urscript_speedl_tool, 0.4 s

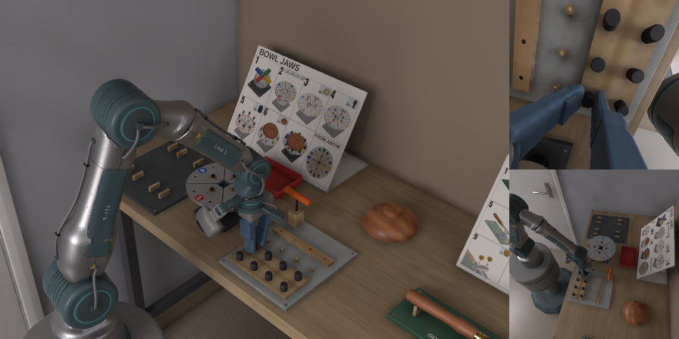R -17 1177 1295, 1 100 1, -72 1 -70, 16. Base. Camera 1202, 0 59 81, 100 1 0

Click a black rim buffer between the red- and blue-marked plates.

speedl(in_tool([0.000, -0.002, -0.030, 0.00, 0.00, 0.00]), a=5)
rq_move(255)
set_base([0.000, 0.000, 0.000])
